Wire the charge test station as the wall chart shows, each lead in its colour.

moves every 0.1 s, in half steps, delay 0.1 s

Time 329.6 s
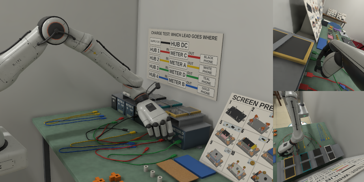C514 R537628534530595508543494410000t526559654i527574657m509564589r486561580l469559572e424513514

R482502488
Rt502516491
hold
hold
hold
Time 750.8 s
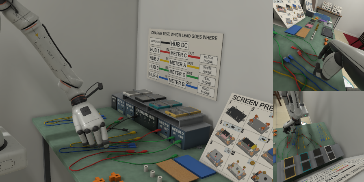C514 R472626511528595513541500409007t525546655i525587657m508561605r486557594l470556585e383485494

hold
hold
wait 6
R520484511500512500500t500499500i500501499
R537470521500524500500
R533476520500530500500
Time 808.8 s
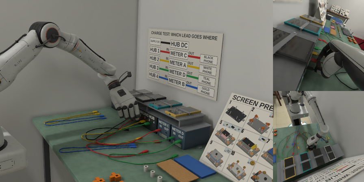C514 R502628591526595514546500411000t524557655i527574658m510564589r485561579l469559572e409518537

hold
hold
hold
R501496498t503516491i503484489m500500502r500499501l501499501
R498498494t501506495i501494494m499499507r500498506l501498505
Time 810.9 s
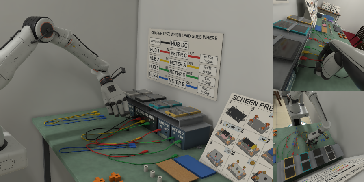C514 R486622588530595510528501404000t525552653i526581655m509561604r486557592l470556583e403513536

R425500484501532502500t499497501i499502501m500500502r500500501l500500502
R423500484501532502500m500500501
R427508483499528502500
R435520483499520502500
R444530487499514502500
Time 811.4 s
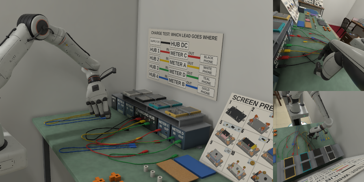C514 R468623584531595502504501400002t524550654i525583656m509562605r486557593l470556585e398511537

R455532488501510502500
R471524492
hold
hold
hold
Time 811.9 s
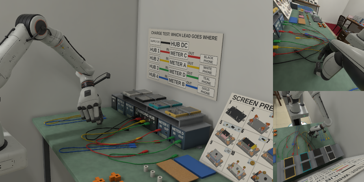C514 R460629582531595500498501400002t524550654i525583656m509562605r486557593l470556585e396511539

hold
R513510496
R526522497498502501500
R526526497
R516522498
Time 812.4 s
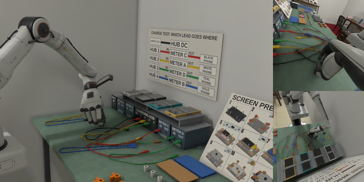C514 R464632582530595499497500400002t524550654i525583656m509562605r486557593l470556585e398514540

R508516498i500500501m499500500
R501512498
R499506498
hold
Ri501500500
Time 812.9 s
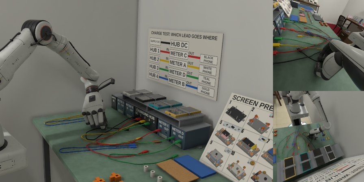C514 R465636582531595499497500400002t524549654i526583657m508562605r486557593l470556585e400517542

Rt500505501i501495500
hold
Ri500495500
Rt500503500i500495500
Rt500503500i500495500
Rt500504500i500495500m501500500
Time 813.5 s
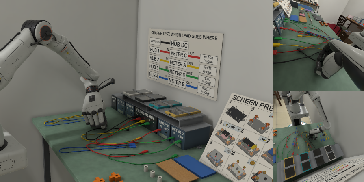C514 R465636582531595499498500400000t524554655i527578657m508562605r486557593l470556585e400517542

R493500498t500504500i500495499
R482498501t500504500i501495499
R466498505500502500500t500500499i500499499
R455498509500504500500t500506496i501493495m500500498r500500498l500500498
R443496510500504500500t501513493i502487492m500500496r500500496l501500496
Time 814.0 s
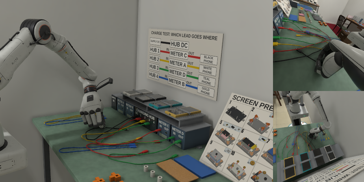C514 R461636583531595499497500400000t525557655i527575658m509561605r486557593l470556585e399516542

R430496511500506500500t502515492i503485491m500500495
R425496513500508500500t501511495i502489494m500500495r500500496l501501496
R423498515501508502500t501509496i502491495m500500495r500500496l501501496
R429498514501508502500t501510495i502490494m500500496r499500496
R439498511501508502500t502512494i503488493m500500496r499501496l500501497
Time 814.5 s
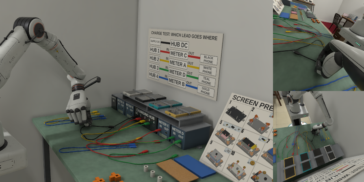C514 R443635586531595497491500400000t524557655i526574658m509562598r486557588l470557579e391514544

R450498508501506502500t502513493i503487492m500500496r500501496l500501497
R460498505501504502500t501515492i502485490m500500496r500501496l500501497
R474498503501504502500t498514492i497487491m500500496r500501496l500501497
R487498499t497513493i495490493m500501497l500501497
Rt499510495i498490494m500501497r499502498
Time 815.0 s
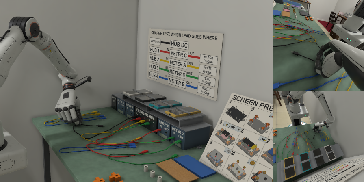C514 R430635589530595495486500401000t527557655i530573658m509562592r486558582l469558574e386514546

Rt499508496i498492495m500502498
Rr499502499
Rr500502499
hold
R501498498
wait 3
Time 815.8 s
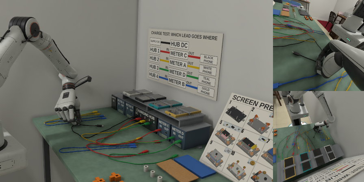C514 R430635589530595495485500401000t524557655i526574658m510564588r486561579l469559572e386514546

R483498484500492500500
R466498468500482500500
R450498456501474498500t502510494i502489493
R442498448502472499500t502512493i502488492
R442498448500472500500t502514492i503487491
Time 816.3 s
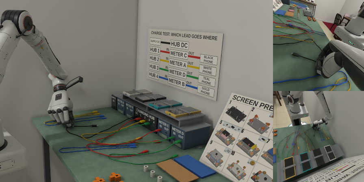C514 R420635581531595502503501400000t524557655i526574658m510564588r486561579l469559572e378505539

R447496451498474501500t502515492i503485490
R456498460498480501500t503517491i504484489
R469498471498486501500t503517490i504483488
R483498484499492502500i503483489
R494498493
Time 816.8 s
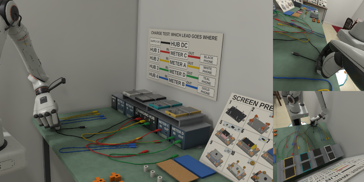C514 R409635572531595507521500402000t524557655i526574658m510564588r486561579l469559572e371498531

hold
Rt502513493i503487492
Rt502509495i502491494m500501499l500501499
Rt502507496i502492495m500500501l500501500
Rt501501498i501500497m500497505r500499502l501499502
Rt500494499i499508498m500497509r500497508l501498507
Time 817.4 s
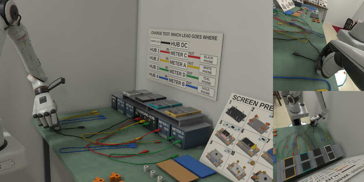C514 R409635572530595506521500402000t524557655i527574658m510564588r486561579l468560572e371498531

Rt500492500i498510499m499499514r500496513l501497507
Rt500491501i498510501m499500512
Rt500496501i499504501r500499506l500499502
Rt500499500r500500503l500500502
Rl500500502
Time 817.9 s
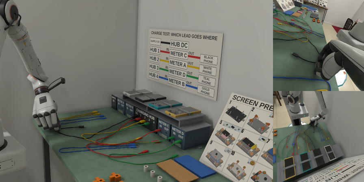C514 R409635572530595506521500402003t524549655i525585657m509561604r486557592l469557579e371498531

R501492498l501500502
R501480498l501500502
R499468498l501500502
R499464498
R499472498l500499502
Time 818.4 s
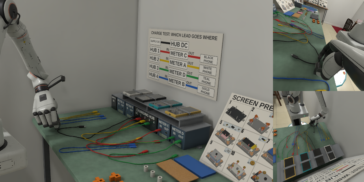C514 R409631572530595507521500402003t524549655i525585657m509561605r486557594l470557583e371496528

R502486499
hold
R499500498
hold
hold
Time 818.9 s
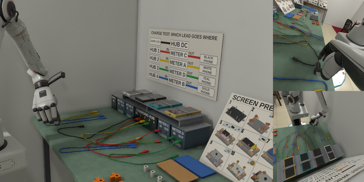C514 R409628572530595506521500402003t524549655i525585657m509561605r486557594l469556584e371495526

hold
hold
R521478517500496500500t500498500i500502500
R542460538500490500500
R559466554500484500500t500498500
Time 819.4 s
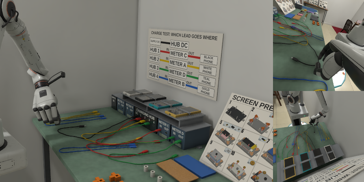C514 R412625575530595507523500403005t524548655i525586657m509561605r486557594l469556585e372495526

R568484564501480498500
R573494569501480498500
R576496570501478498500
R575498568501478498500
R573500567501478498500
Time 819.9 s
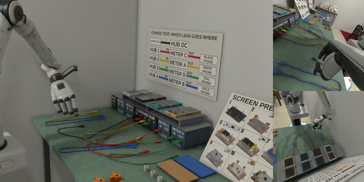C514 R429622591528595512539500408006t524547655i525587657m509561605r486557594l469556585e377499532

R565508563501480498500
R559516554501484498500
R547526543503488497500
R533530530504492499500
R517520516
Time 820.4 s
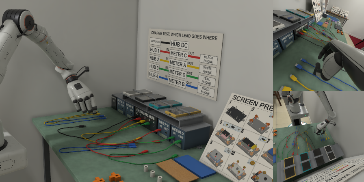C514 R446625607526595515553499415006t524547655i525587657m509561605r486557594l469556585e383508541

hold
hold
hold
R524508510502494499500t500498500
R543518521500492500500
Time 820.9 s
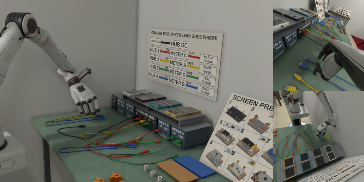C514 R448628610526595517554500416006t524547655i525587657m509561605r486557594l469556585e385510542

R548524522500492500500t500499500
R533522516501494498500
R519520507501496498500
R504518501
R499510498
